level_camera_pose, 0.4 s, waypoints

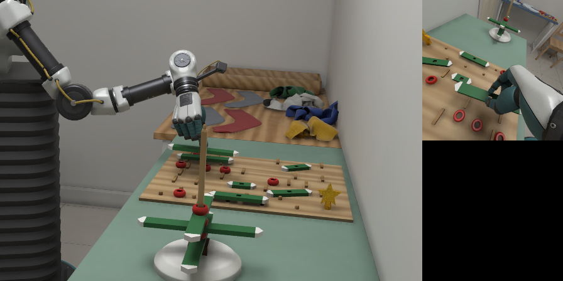R 2 416 1447, 33 94 -4, -14 0 -99, 3, tips 15 33 124, 16 57 125, 6 44 64, -10 41 57, -22 41 52. Base. Camera 513, 1 27 96, 100 -5 0
R501604612533594496486500401003t500500500i500500500m500500500r500500500l500500500 B500500500

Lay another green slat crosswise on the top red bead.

R505585597533594496485501401000t501507498i501495498m500500499r499501499
